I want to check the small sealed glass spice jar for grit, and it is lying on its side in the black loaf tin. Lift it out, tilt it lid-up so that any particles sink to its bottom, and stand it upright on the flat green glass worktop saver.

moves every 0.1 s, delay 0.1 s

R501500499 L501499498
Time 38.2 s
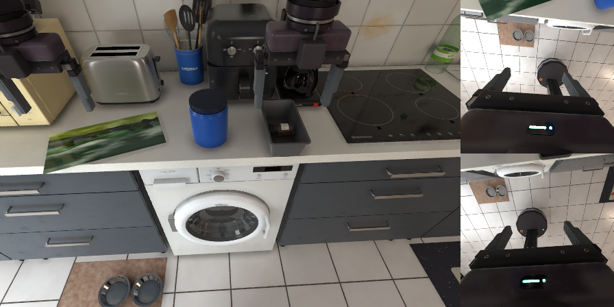C545 R527561341500600500600500504110e571491277 L418567346500600500600500504110e409498271

R503503503501497499500
R505508509502494498500
R508514516503490497500 L501500499
R510518522505486496500
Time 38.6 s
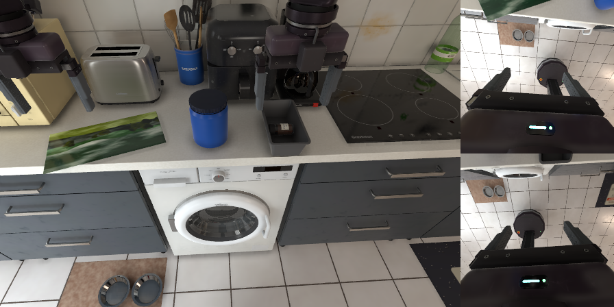C545 R529564345502600502599498511110e570492278 L418567346500600500600500504110e409498271

R512521527506482496500
R514524530507480495460
R514524530508478494460e500513516
R513524529508477493460e505517518
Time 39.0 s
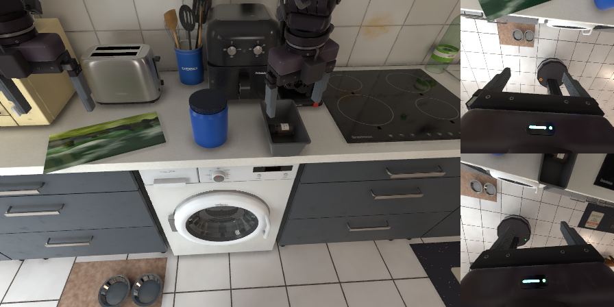C545 R534574357508599512592488538088e569495282 L418567346500600500600500504110e409499271

R513524528508478494468e509520519
R512524527508478494500e512521518
R512523526508478494500e513522517
R511523525508478494500e514524515
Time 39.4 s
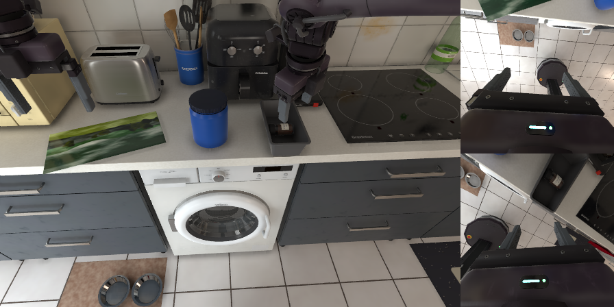C545 R539585370511596526572474564067e573502289 L418567346500600500600500504110e408499271

R510524524508477494500e515525514
R510524524508477493500e516526513
R511524524508478493500e516527512
R510525524508478494500e516529510
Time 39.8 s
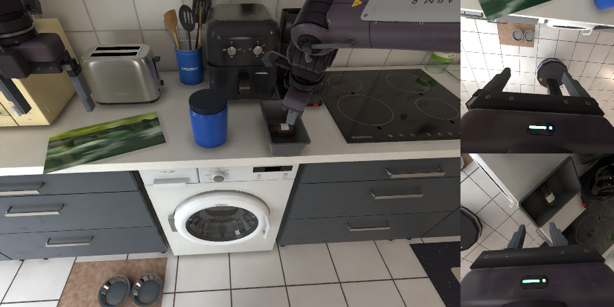C545 R544596381509591540543460581049e580513295 L418567346500600500600500504110e408499271

R510526524508478494500e516531509
R509527524508479494500e512528508
R508525523507481495500e509526507
R507523521505484496500e507529508
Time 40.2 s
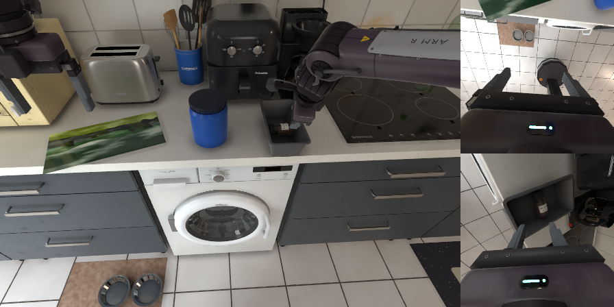C545 R548608392502586552511448585049e587524298 L418567346500600500600500504110e408498271

R504518517504489498500e502525508
R502513513503494499500
R500506508
R500502502501499500500
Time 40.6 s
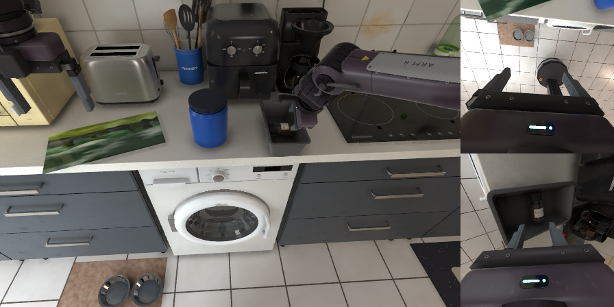C545 R550615400498583556497444583049e589533300 L418567346500600500600500504110e408498270

R500499499
R500499498500500500500
hold
R500502503498500500500
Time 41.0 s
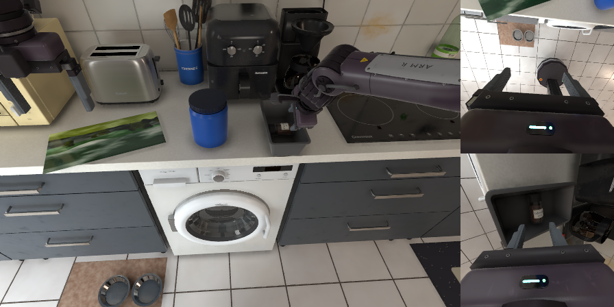C545 R549616401497583556496444583049e589534300 L418567346500600500600500504110e408498271

R500507508495500500500
R498515513492500499500
R498522517490499499500
R497525517491499499500
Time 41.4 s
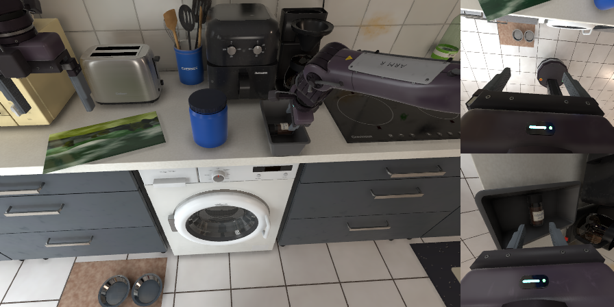C545 R549621406498588548496452588049e582537305 L418567346500600500600500504110e408498271

R498527514493500499500
R499526511495500500500
R501522508497500500500
R502517506499501500500
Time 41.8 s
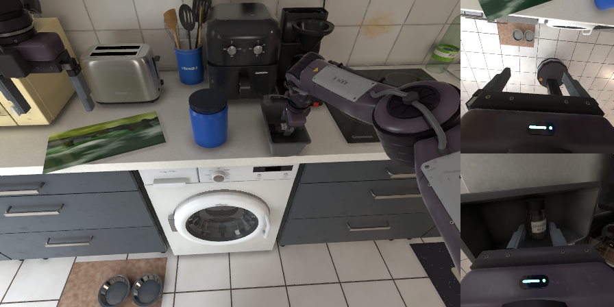C546 R549633412498593538495462592049e563550311 L418567346500600500600500504110e408498270

R500512504
R499506500
R501502497e498505500
R502501497500500500500e503499499
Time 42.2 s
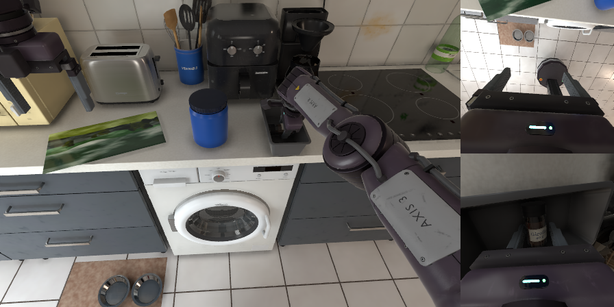C545 R548638415498593537495463593049e550562310 L418567346500600500600500504110e409498270

Re501501500
hold
R502501496501500500460
R502500496501500500460
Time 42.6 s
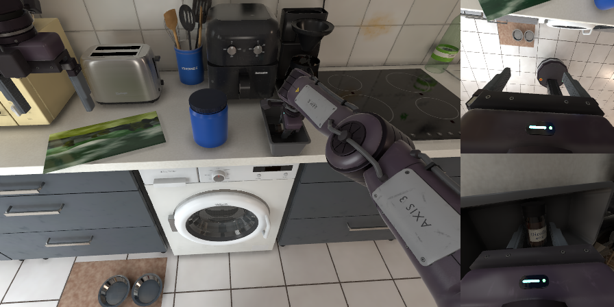C545 R548638415498593537495463593049e550561311 L418567346500600500600500504110e409498271

R502500496500500500460
hold
R501500496501500500460
hold
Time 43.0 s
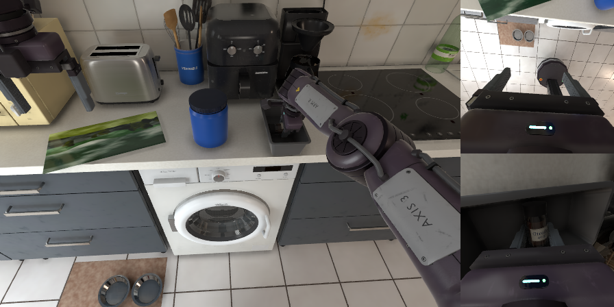C545 R548638415498593537495463593041e551561311 L418567346500600500600500504110e409498270

hold
hold
R503494493
R503487490
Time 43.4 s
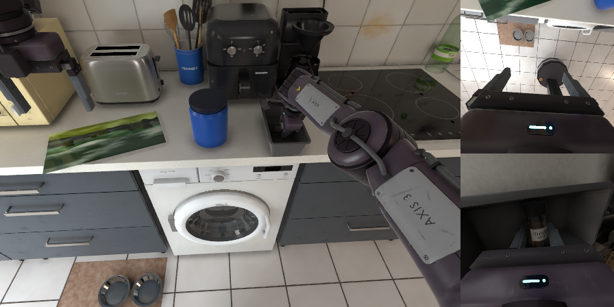C545 R548638415498593537495463593040e551561311 L418567346500600500600500504110e409498270

R503478488
R502471484e522477500
R502464481e525474496
R501461479499500501500 L501499498
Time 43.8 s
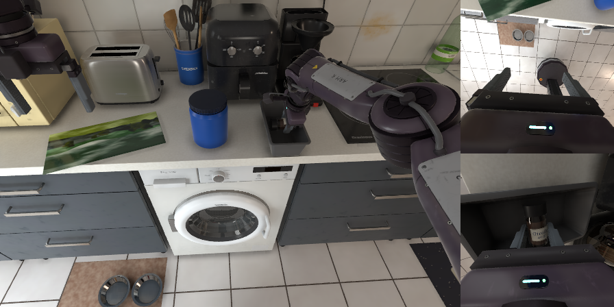C546 R548629411498592538495462592040e561550311 L418567346500600500600500504110e408499270

R494460477499500507500 L507500501502501500500e505500503
R484459475498501515500 L514500504504502499500e501499501
R476467476498501521500 L523501505506504499500e497502500
R470475478499500524500 L529502508509505498500e494504501
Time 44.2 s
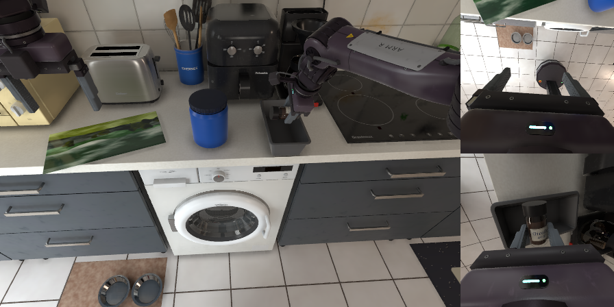C545 R543611402485592537501463593040e578537306 L422567347501600504600499502110e408498269

R468480481499500525500 L535502511511507498500
R468483483498500525500 L538503513512508497460
R468486484498500525500 L539502513513508497460
R467488485499500526500 L537502512513508497460e490512506
